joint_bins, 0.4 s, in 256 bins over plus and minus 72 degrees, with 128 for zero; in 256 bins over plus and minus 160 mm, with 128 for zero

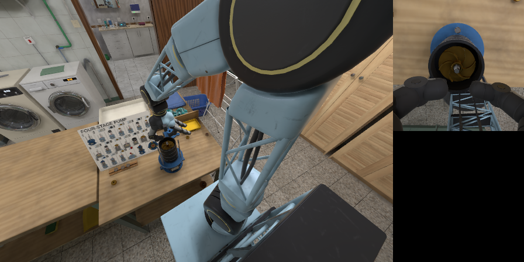R joints -19 -2 -9 130 -2 48 107, 486 68 1089, 6 -1 -100, -10 -99 0, 26, tips 0 -25 157, 30 122 159, 0 24 159, -30 122 159. Torso joints 481. Base. Camera 8 162 1632, 58 -35 -73, -51 -86 0

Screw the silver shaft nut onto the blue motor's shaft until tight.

128 126 128 127 128 131 128 39 128 131 127 128 127 129 128 123 127 128 127 129 128 128 128 128
